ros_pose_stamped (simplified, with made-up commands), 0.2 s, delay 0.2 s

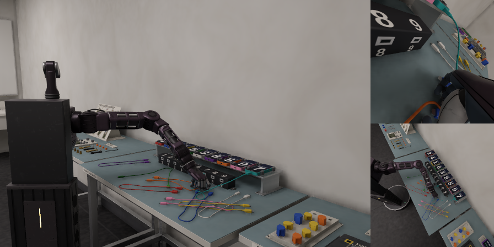R -13 -698 1, 0 0 -100, -57 -82 0, 25, tips 13 13 91, 13 66 91, 6 36 63, -8 34 55, -18 34 49. Base. Camera -1426 -571 569, 99 -4 -17, -4 -100 1
pose: {position: {x: -0.0135, y: -0.6978, z: 0.0008}, orientation: {x: -0.954, y: 0.301, z: -0.002, w: 0.000}}
gripper: {position: 0.0252}
thumb: {thumb_x: 0.0130, thumb_y: 0.0133, thumb_z: 0.0908}
index: {index_x: 0.0132, index_y: 0.0658, index_z: 0.0909}
middle: {middle_x: 0.0056, middle_y: 0.0365, middle_z: 0.0625}
ring: {ring_x: -0.0085, ring_y: 0.0345, ring_z: 0.0548}
little: {little_x: -0.0184, little_y: 0.0335, little_z: 0.0492}
base: {forward: 0.0000, left: 0.0000, turn_left: 0.000}

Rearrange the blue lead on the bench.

pose: {position: {x: -0.0131, y: -0.6979, z: 0.0347}, orientation: {x: -0.954, y: 0.301, z: -0.001, w: 0.000}}
gripper: {position: 0.0254}
thumb: {thumb_x: 0.0129, thumb_y: 0.0132, thumb_z: 0.0908}
index: {index_x: 0.0130, index_y: 0.0659, index_z: 0.0910}
middle: {middle_x: 0.0056, middle_y: 0.0365, middle_z: 0.0627}
ring: {ring_x: -0.0085, ring_y: 0.0335, ring_z: 0.0555}
little: {little_x: -0.0182, little_y: 0.0335, little_z: 0.0493}
base: {forward: -0.0001, left: -0.0002, turn_left: 0.000}
